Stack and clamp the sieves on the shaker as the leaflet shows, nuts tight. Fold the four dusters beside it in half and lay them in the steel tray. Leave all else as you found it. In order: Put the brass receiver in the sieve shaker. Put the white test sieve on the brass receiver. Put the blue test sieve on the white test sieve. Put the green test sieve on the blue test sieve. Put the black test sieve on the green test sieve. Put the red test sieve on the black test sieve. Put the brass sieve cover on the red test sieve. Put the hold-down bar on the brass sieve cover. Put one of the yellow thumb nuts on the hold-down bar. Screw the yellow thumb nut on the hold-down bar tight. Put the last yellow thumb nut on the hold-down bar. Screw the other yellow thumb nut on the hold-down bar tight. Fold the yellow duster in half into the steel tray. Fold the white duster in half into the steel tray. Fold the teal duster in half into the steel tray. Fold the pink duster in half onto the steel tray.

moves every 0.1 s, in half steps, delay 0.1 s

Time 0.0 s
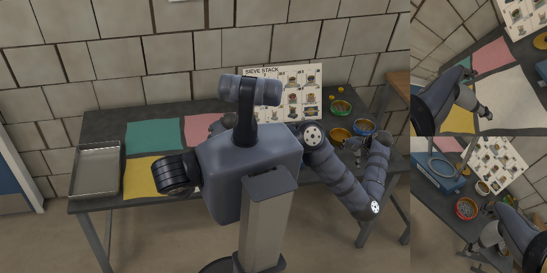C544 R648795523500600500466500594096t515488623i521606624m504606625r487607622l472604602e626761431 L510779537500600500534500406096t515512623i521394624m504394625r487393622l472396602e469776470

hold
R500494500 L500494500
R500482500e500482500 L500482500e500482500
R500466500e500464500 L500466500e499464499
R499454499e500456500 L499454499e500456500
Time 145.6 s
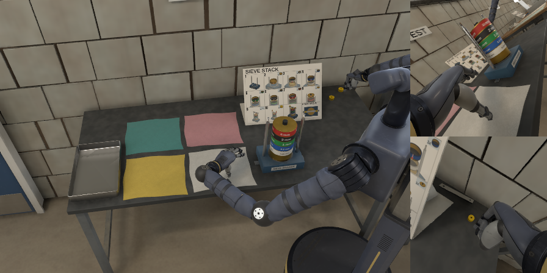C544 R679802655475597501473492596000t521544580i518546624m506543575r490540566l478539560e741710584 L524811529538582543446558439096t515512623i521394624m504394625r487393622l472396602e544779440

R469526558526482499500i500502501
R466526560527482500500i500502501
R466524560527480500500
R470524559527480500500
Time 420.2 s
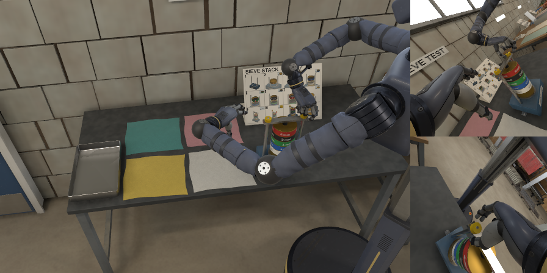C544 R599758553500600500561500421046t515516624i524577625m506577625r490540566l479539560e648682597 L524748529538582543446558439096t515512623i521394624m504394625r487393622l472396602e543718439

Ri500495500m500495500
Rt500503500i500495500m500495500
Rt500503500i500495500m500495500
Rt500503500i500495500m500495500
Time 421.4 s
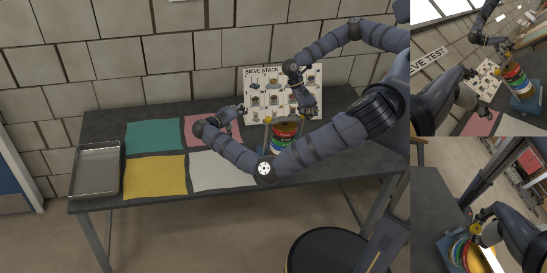C544 R600758553500600500561500421025t515521624i524561626m506562626r490540566l479539560e648682597 L524748529538582543446558439096t515512623i521394624m504394625r487393622l472396602e543718439

Rt502520495i498490497m500491496
Rr500500497l501500497
Rt502519495i498488496m499489495r500500497l501501497
Rm499489496
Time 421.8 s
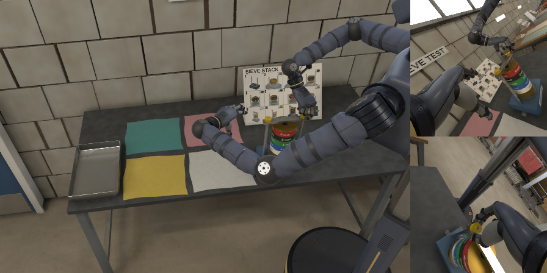C544 R599758553500600500561500421022t515524624i524561625m507562625r491540563l479539556e648682597 L524748529538582543446558439096t515512623i521394624m504394625r487393622l472396602e543718439

Rr500500497l500500498
Rr500500497l500500498
hold
R500500500500506500500t502516496i498491497m500492496r499501498l500501498
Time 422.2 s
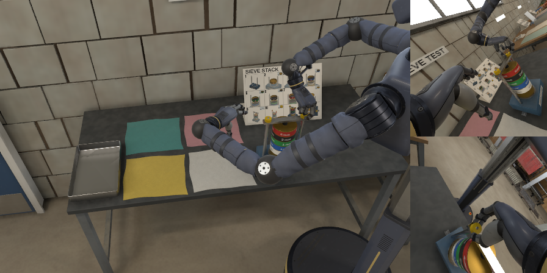C544 R600758553500600500561500421021t515524624i524560625m506561625r491540559l479540553e648682597 L524748529538582543446558439096t515512623i521394624m504394625r487393622l472396602e543718439

R500500500500516500500t502513497i499492498m500493497r499501498e511494506
R500500500500526500500
R500500500500532500500r500501499l500501499
R500500500499540501500t502516496i498491497m499492497
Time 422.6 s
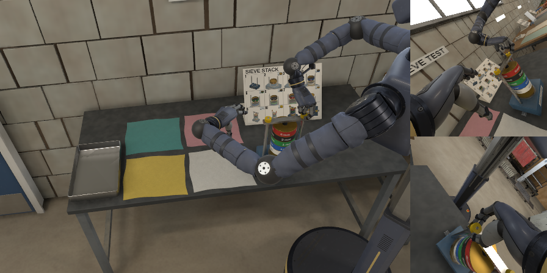C544 R599758553500600500546500411022t514524624i524560626m507561625r490541557l479541552e652681599 L524748529538582543446558439096t515512623i521394624m504394625r487393622l472396602e543718439

R499500501499548501500r500502499
R499500501500552500500e542494516
R500500500500552500500t502518495i498490496m500491496
R500500500500552500500t503520495m500490496
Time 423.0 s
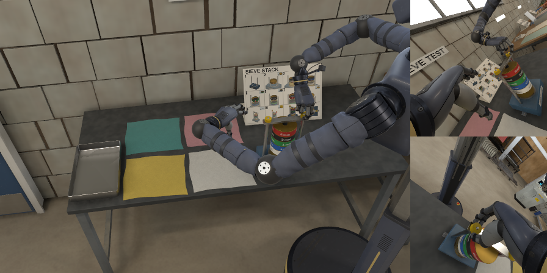C544 R599758553500600500510500401022t514524624i524560626m506561625r490542556l478541551e661681602 L524748529538582543446558439096t515512623i521394624m504394625r487393622l472396602e543718440

R499500501500554500500
R499500501500554500500e540488512
R501500501500552500500
R501500501501552501500
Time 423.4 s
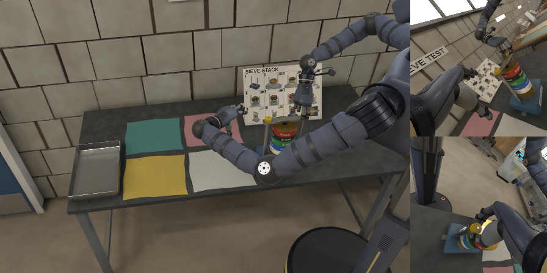C544 R599758553501600500470500405021t514524624i524560625m507561626r490542556l478541551e670679605 L524748529538582543446558439096t515512623i521394624m504394625r487393622l472396602e543718439

R501500501501552501500
R501500501500552500500e518474505
R501500501500552500500
R501502501500552500500
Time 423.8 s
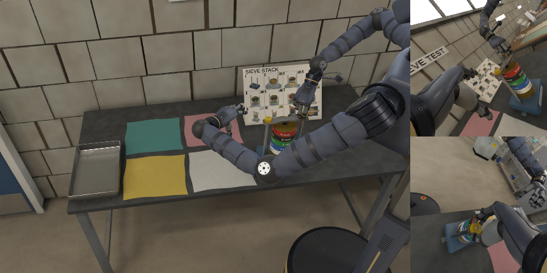C544 R599758553500600500439500421021t514525624i524561625m507561626r490542556l478541551e674676606 L524748529538582543446558439096t515512623i521394624m504394625r487393622l472396602e543718439

R503502500500552500500e518496502
R503500500501552499500e533532500
R503500500501552499500
R503502500500552500500
